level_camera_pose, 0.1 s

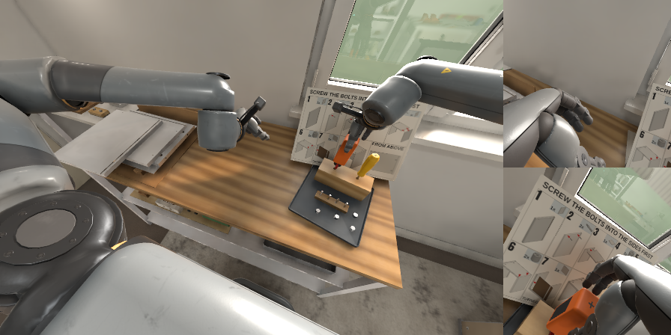R 321 392 425, 0 100 0, 54 -1 84, 62, tips 17 9 124, 27 87 125, 6 88 125, -16 88 121. L 26 346 424, 64 71 30, 42 0 -91, 49, tips 17 -14 124, 27 -79 125, 6 -80 125, -16 -81 121. Base. Head 23 51. Camera 1374, 0 78 63, 100 0 0
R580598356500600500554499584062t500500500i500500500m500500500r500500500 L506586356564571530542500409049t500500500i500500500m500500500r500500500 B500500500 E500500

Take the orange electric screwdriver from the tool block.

R580605356500600500554499584061t500504500i500497500m500498500r500498500
